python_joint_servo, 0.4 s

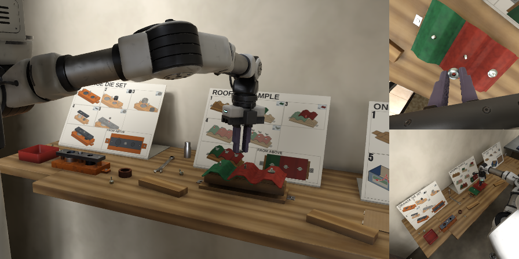R joints 74 105 -100 84 -73 83 -48, 723 -315 134, -2 2 -100, 81 -58 -2, 18. Torso joints 670. Base. Camera -138 -675 396, 84 50 -22, 52 -86 3
arm.servo_j([1.300, 1.826, -1.739, 1.461, -1.279, 1.450, -0.829])
arm.gripper.move(0.018)
torso.move(0.670)
base.move(0.000, 0.000, 0.000)

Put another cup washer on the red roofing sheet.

arm.servo_j([1.240, 1.791, -1.766, 1.354, -1.304, 1.442, -0.875])
arm.gripper.move(0.000)
